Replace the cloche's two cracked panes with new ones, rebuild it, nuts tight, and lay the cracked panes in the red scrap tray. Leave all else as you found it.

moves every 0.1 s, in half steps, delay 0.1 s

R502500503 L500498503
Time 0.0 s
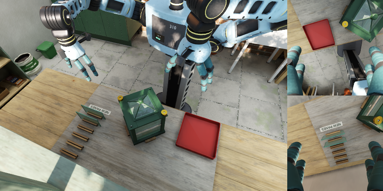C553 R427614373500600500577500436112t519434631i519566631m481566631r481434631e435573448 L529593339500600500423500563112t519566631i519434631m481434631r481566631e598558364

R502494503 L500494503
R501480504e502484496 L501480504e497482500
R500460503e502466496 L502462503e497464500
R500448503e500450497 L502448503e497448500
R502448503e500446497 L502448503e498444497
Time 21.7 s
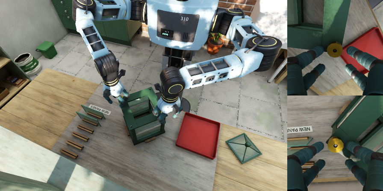C553 R460648354500600500589500454037t519473631i519527631m481527631r481473631e432577424 L515648333500600500587500549039t519527631i519473631m481473631r481527631e589587355

R504498502t500506500i500494500m500494500r500506500 L502496503t500493500i500506500m500505500r500494500
R504496502t500504499i500496499m500496499r500504499 L500494504498498501500t500488500i500512500m500511500r500488500
Rt500512497i500482495m500482495r500518495 Lt500493500i500507500m500506500r500494500
R504496502500498500500t500505500i500495500m500495500r500505500 Lt500492498i500512497m500512497r500488497
Ri500497501m500497501r500503501 L499498503500498500500t500484493i500525489m500524490r500476490
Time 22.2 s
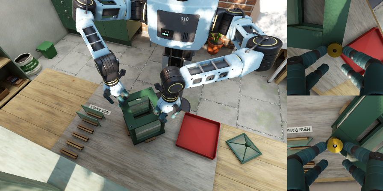C553 R460648354500600500589500454023t519480630i519519630m481516629r481484629e432577424 L515648333500600500587500549024t519519632i519480631m481481631r481518631e589587355

R504498502500496500500t500497501i500503501m500499502r500501502 Lt500475487i500537479m500535480r500465480
R501500502500496500500t500508497i500487495m500489496r500512496 L502498503500496500500t500474486i500538477m500530481r500470480
R503500501500492500500t500519492i500472487m500474487r500527487 L502496503500492500500t500473486i500539477m500524484r500476484
R503500501500480500500t500527486i500462477m500466477r500534477 L503496505500478500500
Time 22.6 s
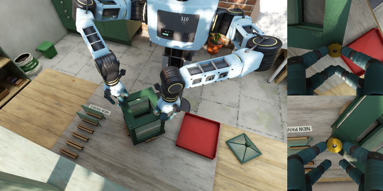C553 R461648354500600500590500456021t519481630i519518630m481508628r481493628e432577424 L515648333500600500586500551019t519517630i519482631m481495626r481505626e589587355

R507498500500466500500t500525487i500464478m500474482r500525482 L506496506500464500500t500474487
R510498501500454500500t500526488i500463478m500475484r500524484 L507496508500452500500m500523485e501490502
R511498503500446500500m500476484 L508496509500446500500
R511498503500444500500 L508496509500444500500
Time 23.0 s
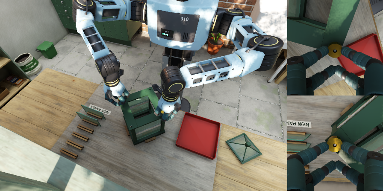C553 R461648354500600500597500475019t518482630i519517630m481505626r481495626e432577423 L516648334500600500574500567019t518517630i519482631m481495626r481505626e590586355

R512498505500442500500 L508496509500444500500
R512498505500442500500 L508496509500444500500
R513498506500438500500 L506496510500438500500
R514498508500412500500 L506496515500414500500
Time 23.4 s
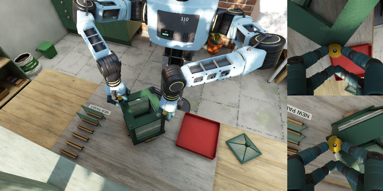C553 R463648354500600500600500505019t518482630i519517630m481505626r481495626e432578423 L517648335500600500551500586019t518517630i519482631m481495626r481505626e591585355

R519498512500382500500 L507496519500386500500
R521498516500358500500e501508497 L505496525500362500500e499484503
R521498520501344502500 L502496527500348500500e498484504
R516498523501340502500 L496496528500344500500e491480505
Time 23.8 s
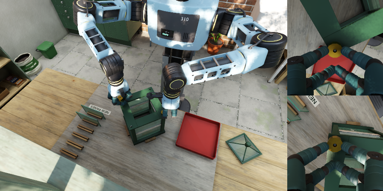C553 R466648355500600500576500565019t518483630i519517630m481505626r481495626e431580423 L517648338500600500490500599019t518517630i519482631m481495626r481505626e591583355

R511498526500336500500 L492496526500342500500e487482505
R506498529500336500500 L487498521500342500500e482482506
R501498530500336500500i500462477 L483498519500340500500e478482506
R494498529500336500500 L479498515500340500500
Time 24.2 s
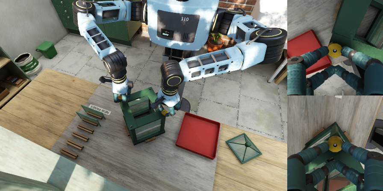C553 R468648359500600500502500600019t518483630i519518630m481505626r481495626e430581425 L515648341500600500420500560019t518517630i519482631m481495626r481505626e589580356

R487498526500336500500 L478498510500340500500
R484498524500336500500 L478498506500342500500
R479498519498336501500 L478498502500342500500
R476498514497336499500 L479498496500342500500e471484510
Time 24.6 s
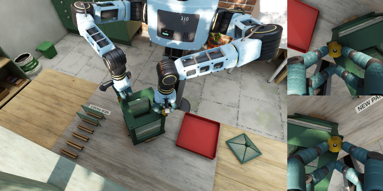C553 R466648363500600501426500567019t518483630i519518630m481505626r481495626e427584427 L512648342500600500402500482019t518517630i519482631m481495626r481505626e585578357

R475498508497336499500 L481498491500340500500e469482511
R473498502500336500500 L483498487500340500500
R475498496500336500500e496508505 L486498485500340500500
R476498491500336500500e498508501 L492498482500342500500
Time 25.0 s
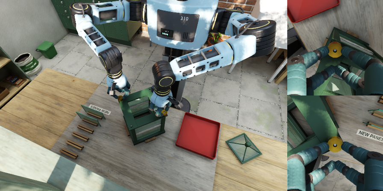C553 R462648364500600501401500489019t518483630i519518630m481505626r481495626e425586430 L508648340500600501447501415019t518517630i519483631m481495626r481505626e581575359

R479498487499336498500e499510498 L497498479500342500500
R483498482499336498500e501510495 L501498478500342500500
R487500478499334498500e507510484 L507498480500342500500
R495498475498334501500 L512498481498340501500
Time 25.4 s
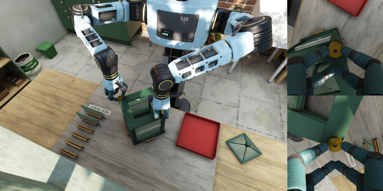C553 R458648362500600501443501418019t518483630i519517630m481505626r481495626e424587430 L508648336500600501527501404019t518517630i519483631m481495626r481505626e579573360

R499498475498342501500 L516498484498340501500
R503498482498384501500 L520498486500340500500
R506500490500430500500 L522498490500348500500
L518498494500388500500
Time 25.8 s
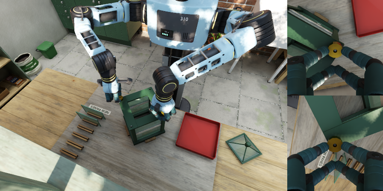C553 R457648358500600500507500400019t518482630i519517630m481505626r481495626e425588428 L510648333500600500589500454019t518517630i519483631m481495626r481505626e579570361

L511498498500432500500
Rt501524489i499462476
L504498502
R505498501500498500500
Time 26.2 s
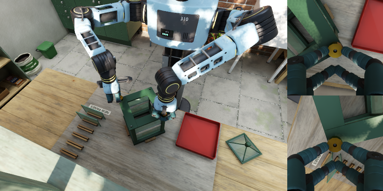C553 R457648358500600500512500401019t519482630i519517630m481505626r481495626e426588428 L512648333500600500598500482019t518517630i519483631m481495626r481505626e579568362

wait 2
R508500502
Rt500519492i499470484m500481488r500519488 L501498502500502500500t500480491i500530484m500518489r500482489
R506500503500506500500t500507498i500489496m500493497r500507497 L499498503500506500500t500493498i500511496m500506497r500493497
R507500505500518500500t500499500i500501500m500501500r500499500 L498498504500520500500t500501500i500499500m500499500r500501500
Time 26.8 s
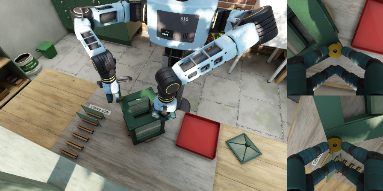C553 R457648358500600500513500401019t519482630i519517630m481505626r481495626e426588428 L512648333500600500598500482019t518518630i519483631m481495626r481505626e579568362

R507500512500558500500t500497500i500503500m500503500r500497500 L492498507500558500500t500503500i500497500m500497500r500503500
R508500518501600502500t500496500i500505500m500505500r500495500 L487500510500600500500t500504500i500495500m500496500r500505500e491518493
R510500522501634502500t500494500i500506500m500512502r500487502 L486500515500634500500t500506500i500492500m500488503r500512503e493522492
R511500523500652500500i500506500m500514503r500486503e496488509 L485500518500652500500t500506500m500486504r500514504e495524491
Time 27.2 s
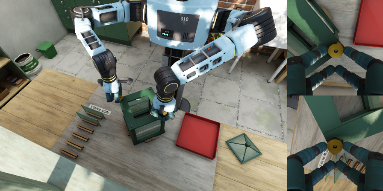C553 R458648359500600500482500402027t518478630i519521630m481509627r481491627e425588429 L510648333500600500588500453027t518522631i519479631m481491626r481509627e578570361

R516498523500658500500t500498500i500503500m500513503r500487503e498488508 L487500521500658500500t500502500i500497500m500487504r500513503e501524490
R518498519500662500500t500500501m500509503e500486504 L491500524500660500500m500491502r500509502e503524489
R525498515500662500500r500495502e503488498 L497500527501662502500e507522489
R527498510500662500500m500503501r500497501e506490494 L503500528501662502500m500497501r500503501
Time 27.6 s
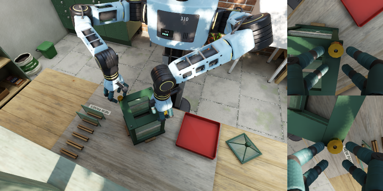C553 R460648363500600500416500446035t518475631i519526631m481523630r481478630e425586430 L508648336500600500526500403035t518526631i519474631m481478630r481522630e579573360

R528498504500662500500e509492488 L508498525501662502500
R527500498500662500500e511490484 L514498524500660500500
R526498494500662500500e513488483 L517498520500660500500m500499500r500501500
R523498489500662500500e516488479 L520500518500660500500
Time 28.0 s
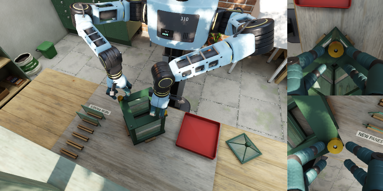C553 R464648363500600500404500528034t518475631i519526631m481525631r481476631e426584429 L509648340500600501445501417035t518525631i519474631m481475631r481524631e582575358

R521498485500662500500e517488478 L524500514500662500500
R517500481500662500500e519488477 L527500510500662500500
R513500479500662500500 L528498504500662500500
R507498477500662500500 L527498498500662500500
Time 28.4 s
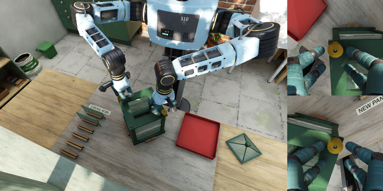C553 R467648361501600500457500590034t518475631i519526631m481525631r481476631e428582426 L512648342500600500401500486035t518525631i519474631m481475631r481525631e586578357

R500498477501662502500 L526498494500662500500
R496498477501660502500 L523500489500662500500e521520492
R491498480500660500500 L521500485500662500500e518516494
R485500483498662501500 L517500481500662500500e513518495
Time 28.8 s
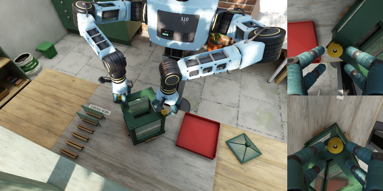C553 R467648357500600500539500592034t518475631i519526631m481525631r481476631e431581423 L516648341501600500424501565035t518525631i519474631m481475631r481525631e590581356

R483498487498662501500 L511498480500660500500e504516495
R478498490500662500500 L506498478500660500500
R476498495500662500500 L500500477500662500500
R475498501500662500500e504484502 L496500477500662500500
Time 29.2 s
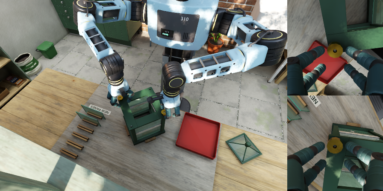C553 R464648354500600500595500532034t518475631i519526631m481525631r481476631e432579423 L517648337500600500498500600035t518525631i519474631m481475631r481525631e591583355

R475500505500662500500 L491500480500662500500
R478498510500654500500 L488498484500654500500
R484498509500614500500 L489498490500614500500
R492498507500568500500 L494498494500568500500
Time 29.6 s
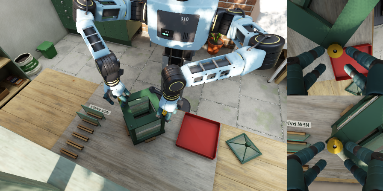C553 R460648355500600500587500451034t518475631i519526631m481525631r481476631e431577424 L516648334500600500572500569035t518525631i519474631m481475631r481525631e589586355

hold
hold
L501500502
hold
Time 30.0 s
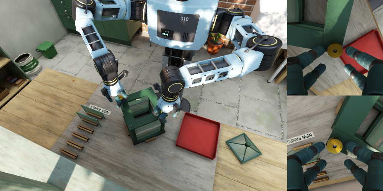C553 R460648355500600500576500435034t518475631i519526631m481525631r481476631e431576425 L515648333500600500585500553035t518525631i519474631m481475631r481525631e589587355

Rt500506499i500495500m500495500r500504500 Lt500494500i500505500m500506500r500494500
R502500503500498500500t500506499i500490500 Lt500499500i500502500m500502500r500498500
R502500503500496500500t500505500r500504500 L502500503500496500500t500495499i500508498m500509498r500491498
R503500501500492500500t500499500i500496500m500495500r500504500 L504498502500492500500t500495500i500504500m500505500r500495500
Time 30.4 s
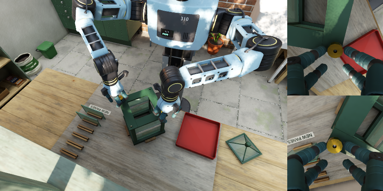C553 R460648355500600500576500435024t518479631i519520631m481521631r481479631e431576425 L515648333500600500585500553029t518522631i519478631m481478631r481521631e589587355

R504498500500482500500i500501500m500495500r500504500 L505498504500482500500t500496500i500504500
R510498497500444500500r500504500 L510498508500446500500t500496501i500498501m500503501r500497501
R516498495500402500500t500501500i500499500m500499500r500501500 L513498513500402500500t500498499i500503499m500503499r500498499e508486502
R521500497500368500500t500506499i500491498m500494498r500506498 L514500520500368500500t500494497i500511496m500510496r500491496
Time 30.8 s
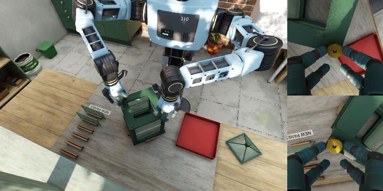C553 R461648354500600500589500454026t518478631i519520631m481516631r481483631e431577424 L516648334500600500571500570023t518519631i519479631m481483631r481517631e590586355

R525500499500350500500t500511497i500483495m500487495r500513495 L513498522500350500500t500489495i500518493m500516493r500484493
R525498504498342501500t500513496i500479492m500482492r500518493 L510498524500342500500i500519493m500515493r500485493
R526498508498340501500i500481492r500514494e501510495 L505498527500340500500t500488496m500511495r500489495
R524498514500338500500t500513496i500479492r500509496e499508498 L500498528500338500500i500518493m500507497r500493497e496480505
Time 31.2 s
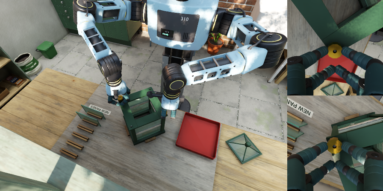C553 R464648354500600500595500531020t519481630i519517631m481506627r481494627e432580423 L517648337500600500499500600020t518517630i519482630m481494626r481506626e591584355

R522498517500338500500m500492497e497508499 L495498526500338500500
R517498520500338500500t500512496 L489498525500338500500
R514498524500338500500i500479491 L484498521500338500500
R508498525500338500500 L482498517500338500500
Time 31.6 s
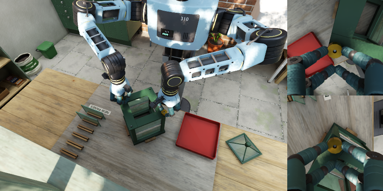C553 R467648357500600500540500592019t519482630i519517631m481505627r481493627e430581424 L515648341500600500425500566020t518517630i519481630m481494627r481506626e590580356

R504498526500338500500 L479498512500338500500
R497498527500338500500 L477498509500338500500
R494500525500338500500e485510518 L476498503500338500500e467482510
R488498523499338498500e485510518 L477498497500338500500
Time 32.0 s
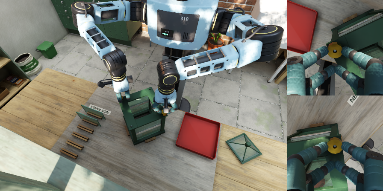C553 R467648361500600500458500591019t519482630i519517631m481505627r481493627e428583426 L512648342500600500401500488020t518517630i519482630m481494627r481506626e586578357

R484498521499338498500e487510517 L480498493500338500500
R481498516500338500500e487512517 L481498488500338500500
R478500510500338500500e489512513 L486498485500338500500
R478498506500338500500 L489498481500338500500
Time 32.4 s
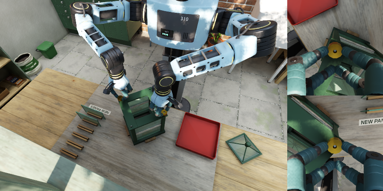C553 R464648363500600500404500529019t519482630i519517631m481505627r481493627e425584429 L509648340500600501443500418020t518518630i519482630m481494627r481506626e581575358

R477498500500338500500 L495498480500338500500
R478498494500338500500 L500498479500338500500
R481500491500338500500 L506498478500338500500
R483500487500338500500e504508491 L511498480500336500500
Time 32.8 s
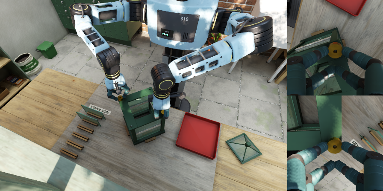C553 R460648363500600500415500447019t519482630i519517631m481505627r481493627e424587430 L508648336500600500524500403020t518518630i519482630m481494627r481506626e579573360

R487500482500338500500 L515498482500336500500
R492498479500338500500 L519498484500338500500
R497498479500346500500 L521498488500346500500e494474513
R500500484500386500500 L517498493500386500500e495478512
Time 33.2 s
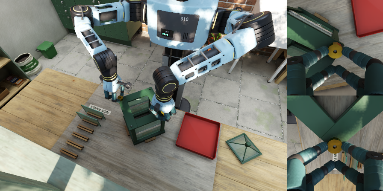C553 R458648359500600500483500402019t519482630i519517631m481505627r481493627e425588429 L510648333500600500589500454020t518518630i519482630m481494627r481506626e579570361

R502500492500432500500 L511498498500430500500e495486507
hold
R503500501500488500500 L503498501
hold
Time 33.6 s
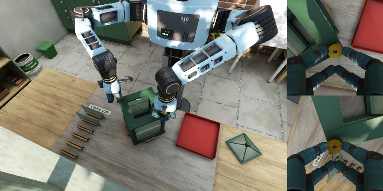C553 R458648358500600500512500401019t519482630i519517631m481505627r481493627e426588428 L512648333500600500598500482020t518518630i519482630m481494627r481506626e579568362

hold
hold
R502498503500506500500t500509497i500484494m500494497r500506497 L501498502498506501500t500491497i500513495m500505498r500495498
R501498506500518500500t500503499i500494498m500498499r500502499 L499498503498518501500t500497499i500505499m500502499r500498499
R503500512500558500500t500499500i500501500m500501500r500499500 L491498505500558500500t500501500i500499500m500499500r500501500
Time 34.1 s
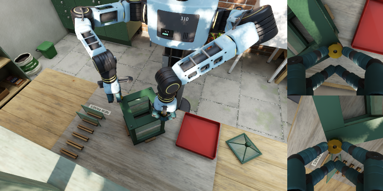C553 R458648358500600500512500401019t519482630i519517631m481505627r481493627e426588428 L512648333500600500598500481020t518518630i519482630m481494627r481506627e579568362

R504500519500600500500t500497500i500503500m500503500r500497500 L487498510500600500500t500503500i500497500m500497500r500503500
R509500523500634500500t500495500i500505500m500505500r500495500 L483500515500634500500t500505500i500495500m500495500r500505500
R511500523500652500500t500492500i500507500m500514502r500488502e496492509 L485500518500652500500t500506500i500493500m500488502r500512502
R515498521500658500500t500494500m500515503r500487503e500484504 L487500521500658500500t500506500i500495500m500486503r500513503
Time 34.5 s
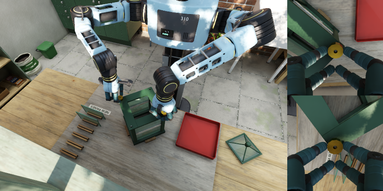C553 R459648360500600500463500407028t518478631i519522631m481509627r481490627e424588430 L509648334500600500577500437028t518522631i519478630m481490627r481510627e578571361

R520498518500662500500t500498500i500503500m500513503r500488503 L492500526500660500500t500502500i500498500m500488503r500512503
R524498514500662500500m500508502r500492502 L497500527500660500500i500500501m500492503r500508503
R527498510500662500500m500505501 L504500526500662500500m500495502r500505502
R528500504500662500500 L508500525501662502500r500503501
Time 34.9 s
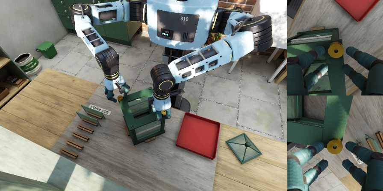C553 R461648363500600500406500465036t518474631i519526631m481523631r481477630e425586430 L508648337500600500505500400035t518526631i519475631m481478630r481522630e579574359

R528500500500662500500e511488487 L512500525501662502500
R526500494500662500500e515486482 L518498522501660502500e520514491
R523498489500662500500e517486478 L522498517500660500500m500499500r500501500e523512491
R521498485500662500500e519488477 L524498514498660501500e523512491
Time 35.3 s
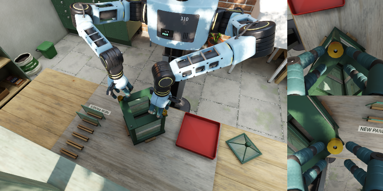C553 R465648363500600500412500547035t518474631i519526631m481525631r481476631e426584428 L509648341500600501429501430034t518526631i519475631m481476631r481524631e583577358

R517498481500662500500e519488477 L527500510500662500500e525516492
R511498480500662500500 L526500505500662500500e525518492
R507498477500662500500 L527500498500662500500e525518492
R500498477500662500500 L526498494500662500500
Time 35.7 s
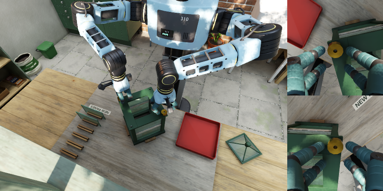C553 R467648360500600500477500597035t518474631i519526631m481525631r481476631e429582425 L513648342500600500400500507034t518526631i519475631m481475631r481525631e587579357

R496498477500660500500 L523498489500662500500
R491498480500660500500 L520498486500662500500
R487500482500662500500 L517500481500662500500
R482500485500662500500 L510500478500662500500
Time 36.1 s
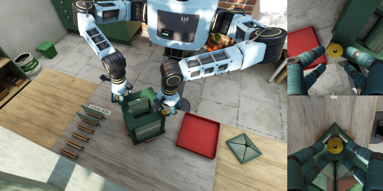C553 R466648356500600500557500582035t518474631i519526631m481525631r481476631e431581423 L516648340500600500439500580034t518526631i519475631m481475631r481525631e591582356

R480498489501662502500e509486495 L507500477500660500500e500518496
R476498495501662502500e506484499 L500498477500662500500e495514499
R475498501501662502500e504482502 L497500479500662500500e490516499
R476498507498662501500e500484507 L491498480500662500500e483516498
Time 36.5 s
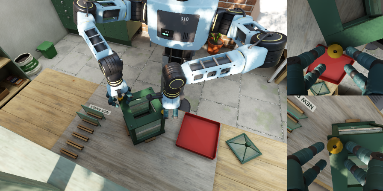C553 R463648354500600500599500511035t518474631i519526631m481525631r481476631e432578423 L517648336500600500519500598034t518526631i519475631m481475631r481525631e591584355

R478498510498654501500e499486510 L487498482500654500500e480516498
R484498509500614500500e500488507 L488500488500614500500
R491500508500568500500e501494502 L494500494500568500500
hold
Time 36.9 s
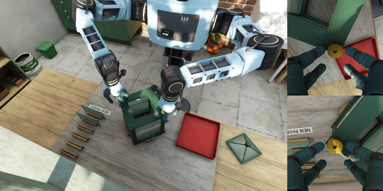C553 R460648355500600500581500441035t518474631i519526631m481525631r481476631e431576425 L515648334500600500580500560034t518526631i519475631m481475631r481525631e589586355

hold
hold
hold
R501498502500498500500t500505500i500494499m500495500r500505500 Lt500495501i500506500m500505500r500494500
